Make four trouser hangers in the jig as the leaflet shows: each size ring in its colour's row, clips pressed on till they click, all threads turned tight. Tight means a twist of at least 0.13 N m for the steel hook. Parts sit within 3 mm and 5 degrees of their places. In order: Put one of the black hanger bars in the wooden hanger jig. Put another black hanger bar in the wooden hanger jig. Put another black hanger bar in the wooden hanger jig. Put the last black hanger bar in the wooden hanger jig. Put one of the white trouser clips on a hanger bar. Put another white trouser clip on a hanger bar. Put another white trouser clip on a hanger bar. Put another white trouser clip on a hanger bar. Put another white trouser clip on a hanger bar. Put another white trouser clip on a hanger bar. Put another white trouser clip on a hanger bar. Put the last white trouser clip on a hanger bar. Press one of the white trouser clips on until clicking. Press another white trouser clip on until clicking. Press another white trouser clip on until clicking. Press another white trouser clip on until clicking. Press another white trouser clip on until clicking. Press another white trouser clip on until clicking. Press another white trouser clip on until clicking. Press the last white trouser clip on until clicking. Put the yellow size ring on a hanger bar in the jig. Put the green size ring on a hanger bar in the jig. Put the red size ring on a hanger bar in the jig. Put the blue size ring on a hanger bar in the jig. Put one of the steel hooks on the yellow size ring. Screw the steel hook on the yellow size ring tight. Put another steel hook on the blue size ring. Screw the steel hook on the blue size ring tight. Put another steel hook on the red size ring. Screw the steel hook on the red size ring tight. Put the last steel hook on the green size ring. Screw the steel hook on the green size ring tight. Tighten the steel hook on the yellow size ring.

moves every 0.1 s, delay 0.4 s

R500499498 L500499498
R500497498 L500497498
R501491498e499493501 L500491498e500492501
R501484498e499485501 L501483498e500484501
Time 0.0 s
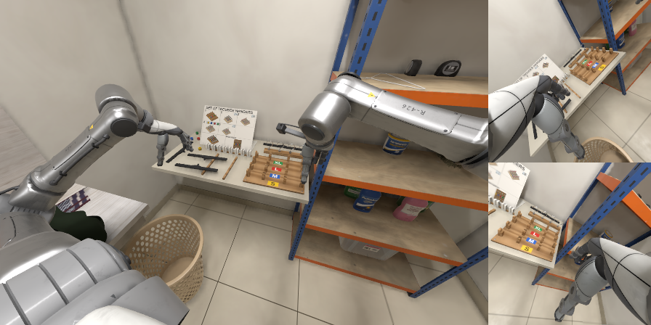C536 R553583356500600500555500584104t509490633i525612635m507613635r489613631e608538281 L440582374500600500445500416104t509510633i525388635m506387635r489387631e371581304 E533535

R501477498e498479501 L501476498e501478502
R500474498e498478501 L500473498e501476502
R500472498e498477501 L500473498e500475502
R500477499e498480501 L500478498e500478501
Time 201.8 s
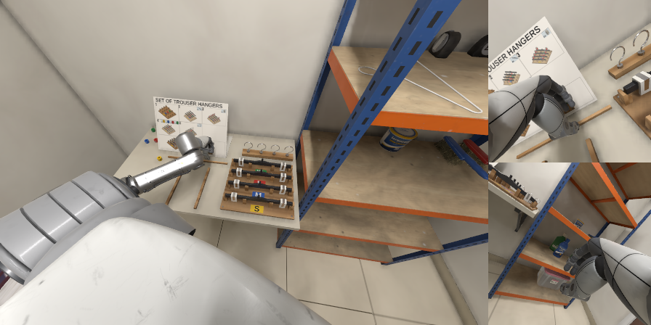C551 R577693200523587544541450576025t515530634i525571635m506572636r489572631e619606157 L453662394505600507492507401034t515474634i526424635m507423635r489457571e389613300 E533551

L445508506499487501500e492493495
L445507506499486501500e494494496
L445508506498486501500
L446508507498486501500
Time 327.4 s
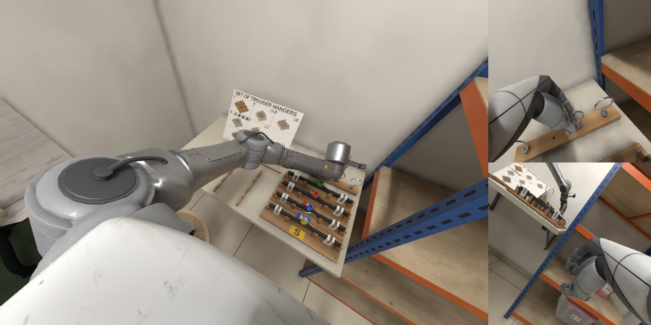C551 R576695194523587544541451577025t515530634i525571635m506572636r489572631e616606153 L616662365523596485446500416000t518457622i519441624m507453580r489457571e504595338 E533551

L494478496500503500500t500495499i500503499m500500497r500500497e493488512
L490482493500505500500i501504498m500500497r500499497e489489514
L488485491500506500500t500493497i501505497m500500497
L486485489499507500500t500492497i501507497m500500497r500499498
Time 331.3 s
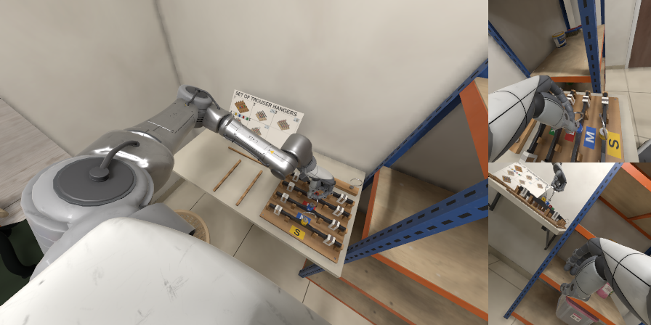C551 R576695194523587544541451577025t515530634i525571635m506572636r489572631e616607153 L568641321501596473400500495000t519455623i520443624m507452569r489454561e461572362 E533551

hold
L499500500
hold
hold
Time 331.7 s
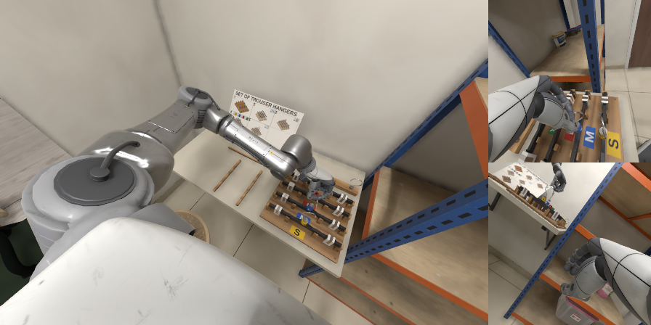C551 R576695194523587544541451577025t515530634i525571635m506572636r489572631e616607153 L568642321501596472400500495000t519455623i520443624m507452569r489454561e461573362 E533551

hold
L499499501
L500499502
L501499503
L501500502
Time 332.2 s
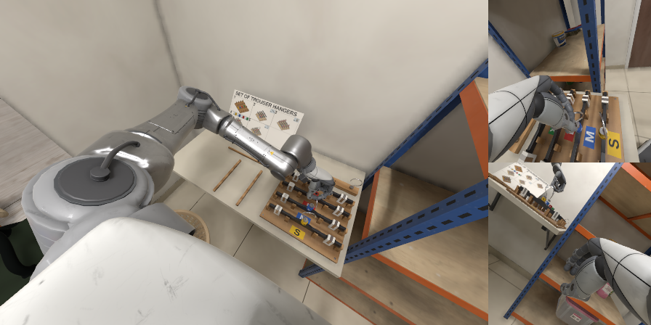C551 R576695194523587544541451577025t515530634i525571635m506572636r489572631e616607153 L568642321501596473400500495000t519455623i520443624m507452569r489454561e461573362 E533551

L501500502
L500500502
L500500501
hold
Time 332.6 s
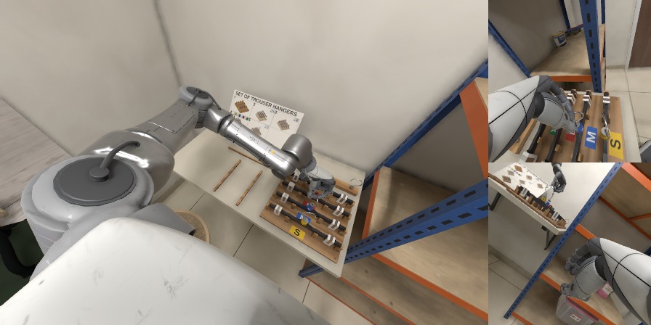C551 R576695194523587544541451577025t515530634i525571635m506572636r489572631e616607153 L569642322501596473400500495000t519455623i520443624m507452569r489454561e461573362 E533551

hold
L498499500
hold
hold
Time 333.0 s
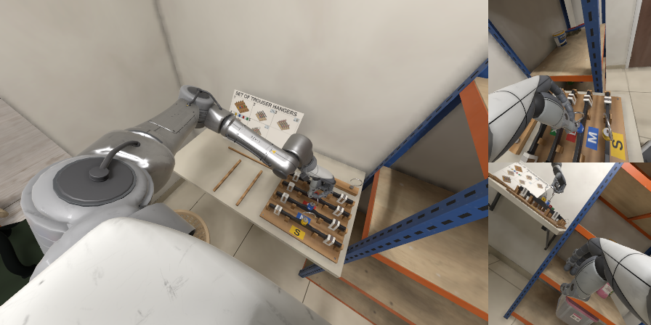C551 R576695194523587544541451577025t515530634i525571635m506572636r489572631e616607153 L570643322501596472400500495000t519455623i520443624m507452569r489454561e462573362 E533551

Lt502491496i501508496m500499499
L499500500t501497499i500503499m500500499
L499501500501500500500t500501500i500499500m500501500
L499501499502502501500m500501501
L499504498507506503500t500501500i500498500
L500507497513510506500t500502500
L501511496518514508500t500504500i500496500
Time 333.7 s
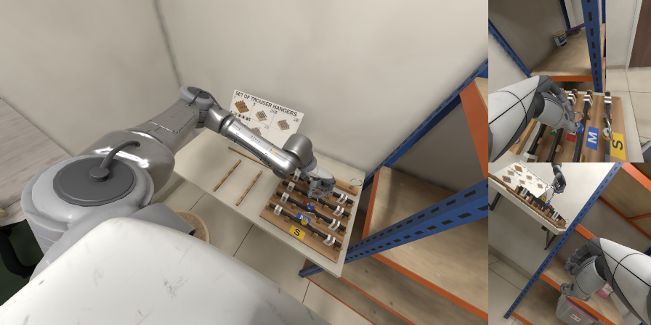C551 R576695194523587544541451577025t515530634i525571635m506572636r489572631e616607153 L570643323501596473400500495000t519455623i520443624m507451568r489454561e462573362 E533551

L501512496519517509500t499507500i499493500m500500503r500501503
L501506497513521505500t499508500i499492500m500500506r500502506
L500500498505525501500i498495500m500500507r500503507e523470500
L498498498501531500500t500502500m499500507r500501506
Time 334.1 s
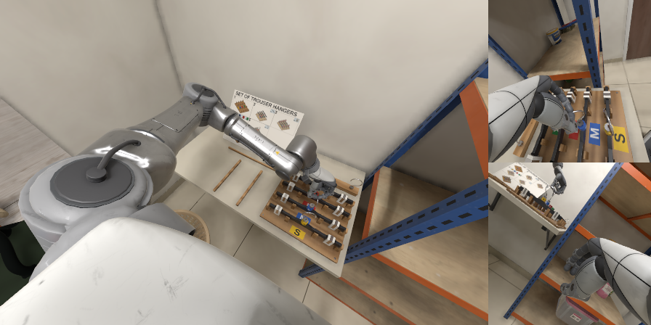C551 R577695194523587544541450577025t515530634i525571635m506572636r489572631e616607153 L570645322495598483400495503000t518457623i520440624m507452569r489454561e467570362 E533551

L498498498500536500500m499500505r500501504
L499499500500538500500r500500503
L500498499500539500500m500500502e522488493
L499498498500539500500i500501500e509519496
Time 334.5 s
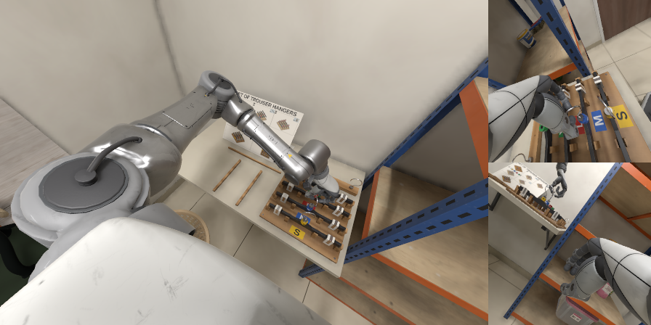C551 R576695194523587544541450576025t515530634i525571635m506572636r489572631e616606153 L570648322486599505406485531007t517465623i519433624m507453574r489456566e479561362 E533551

L497499497499543501500
L497499499499549501500
L498498497499552501500e528517486
L498498497500553501500
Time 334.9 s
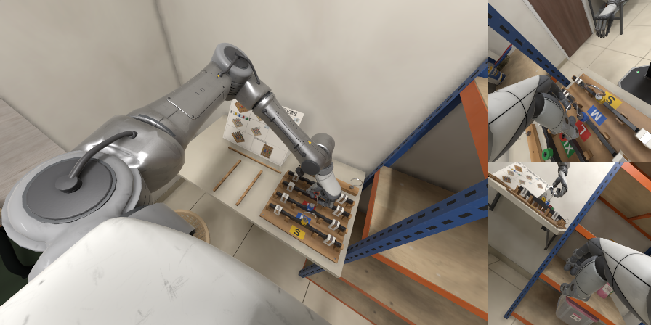C551 R576695194523587544541450576025t515530634i525571635m506572636r489572631e616606153 L570648323491599513437484576007t517465623i518432624m507453579r489457571e490548360 E533551

L498499497500554501500e533506482
L498499498500555501500
L497499499501554501500t500500499e529499482
L497499500501554501500
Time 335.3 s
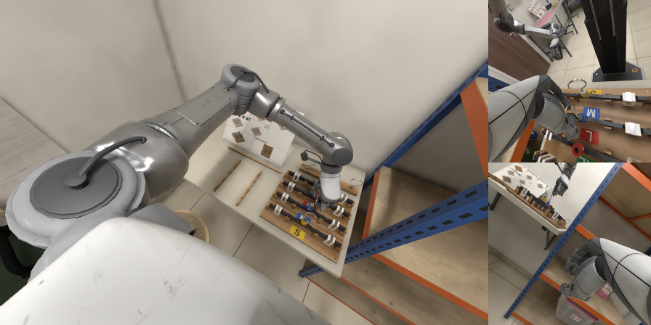C551 R576695194523587544541451577025t515530634i525571635m506572636r489572631e616606153 L570648322501599515500485599007t517465623i518432624m507453580r489457571e497557356 E533551

L498499500501554501500e524495484
L498499500501554500500
L498498500501547500500
L498499500501537500500e509493494
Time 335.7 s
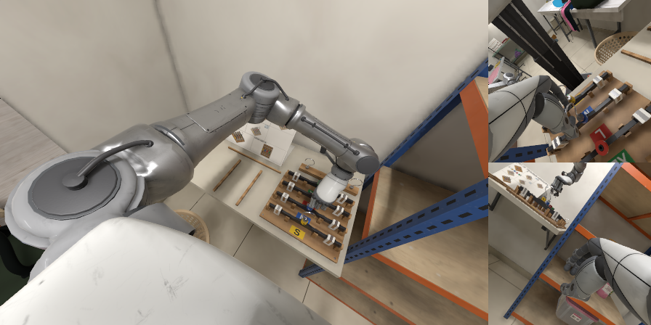C551 R576695194523587544541451577025t515530634i525571635m506572636r489572631e616606153 L570648322512599510571485569006t517465622i518433624m507453580r489457571e508558349 E533551

L498497500501517500500t500501501
L498494499501492500500
L499491499500469500500i500501499
L499488500500452500500
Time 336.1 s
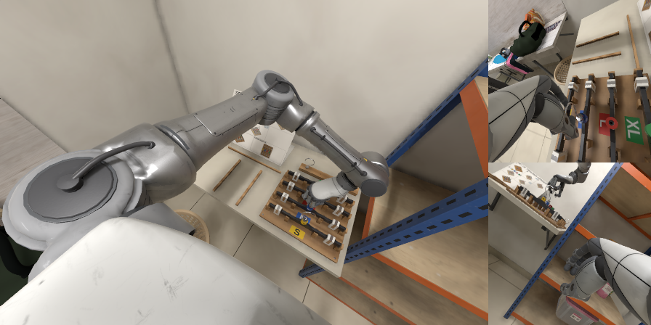C551 R576695194523587544541451577025t515530634i525571635m506572636r489572631e616606153 L570648322515599499599485501006t517465622i518433624m507453580r489457571e515556345 E533551

L499487499500443500500e484500511
L499489499500440500500e479497514
L500492500499439500500e475498516
L500496500499439499500e470500518
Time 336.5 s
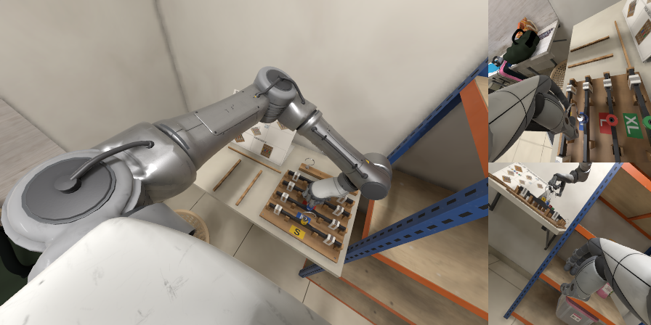C551 R576695194523587544541450577025t515530634i525571635m506572636r489572631e616606153 L570646322515599501599485506007t517466623i518433624m507453580r489457571e515554345 E533551

L500498500499439499500e468497518
L499499500499439499500
L499499501499442499500e469487515
L499499500499447499500
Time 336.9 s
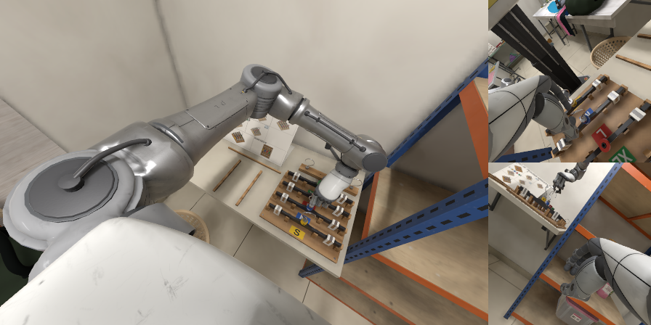C551 R576696194523587544541450576025t515530634i525571635m506572636r489572631e615607153 L570642322509599513560484579007t517466623i518433623m507453580r489457571e507554351 E533551

L499499500500451499500
L499499500500454499500e481488507
Re499499501 L498499499499456498500e471519509
L497500499499455498500e461557508
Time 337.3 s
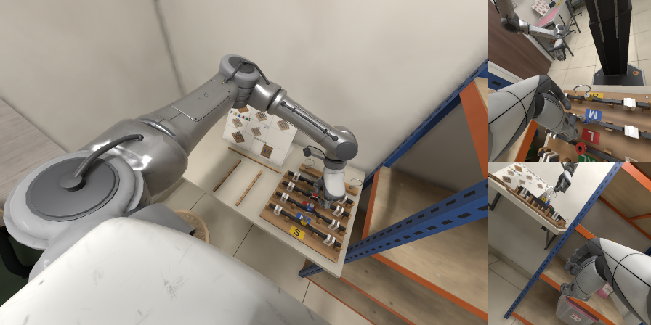C551 R576695194523587544541451577025t515530634i525571635m506572636r489572631e616606153 L570642322496599516477484596007t517466623i518433623m507453580r489457571e494550358 E533551

L497502501500448498500e462572502
L497506502501445498500
L499514501501454498500
L500518499501471499500
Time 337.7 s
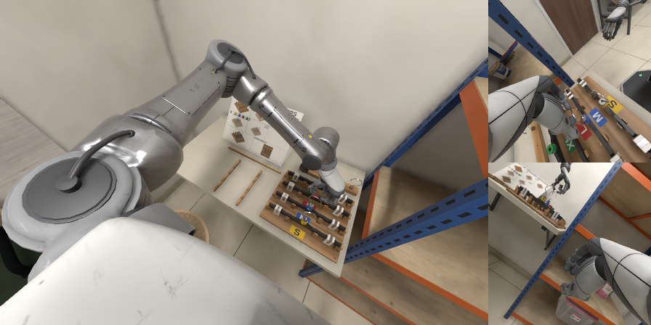C551 R576695194523587544541450576025t515530634i525571635m506572636r489572631e616607153 L570642322487599510421483559007t517466623i518433623m507453580r489457571e484548361 E533551

L500513498500498499500
L499505499500524499500
L498500499500543500500
L498499499500552500500
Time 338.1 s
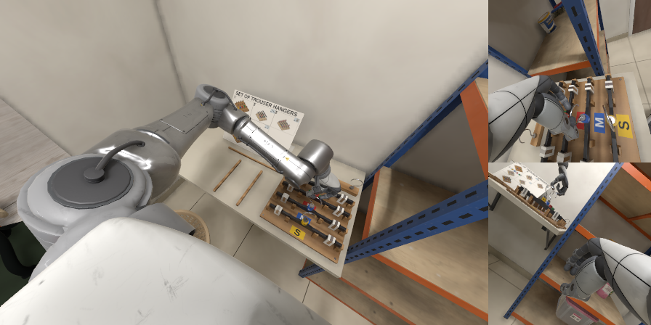C551 R577695194523587544541451577025t515530634i525571635m506572636r489572631e616607153 L570645322485599498402485492007t517466623i518433623m507453580r489457571e474574360 E533551

L499498499500551499500t500499500
L500497499500547499500i500500501
L500498499500546500500e528479494
L499498498500548500500e522508492
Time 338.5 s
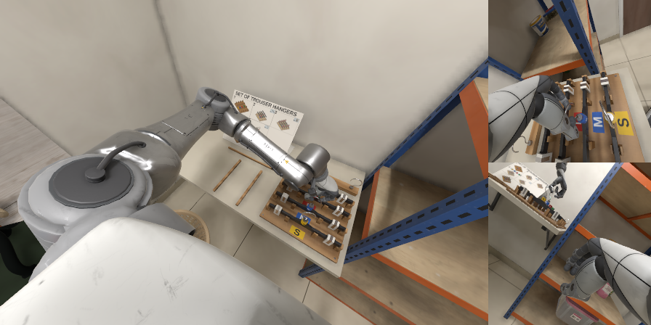C551 R576695194523587544541450577025t515530634i525571635m506572636r489572631e616607153 L570649322484599502403484517007t517466623i518433623m507453580r489457571e475571361 E533551

L497498497499551501500i500501500
L497498498499555501500t500499499
L498498497500559501500i500501499
L498498497500561501500t500500499e539507480
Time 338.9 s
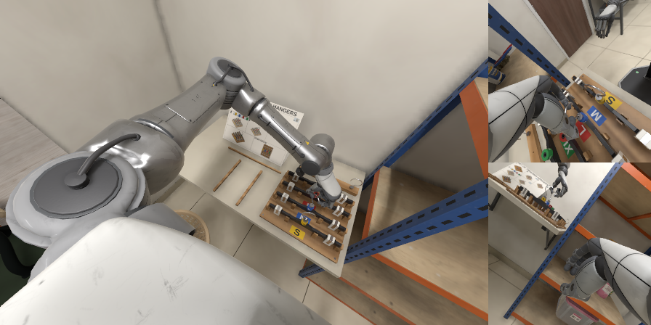C551 R576695194523587544541451576025t515530634i525571635m506572636r489572631e616606153 L570648323491599513437484576007t517466623i518432624m507453580r489457571e487554360 E533551

L497499498500562501500i500501499
L497499499500562501500e534498480
L497499499501561501500
L497498500501561501500e525492484
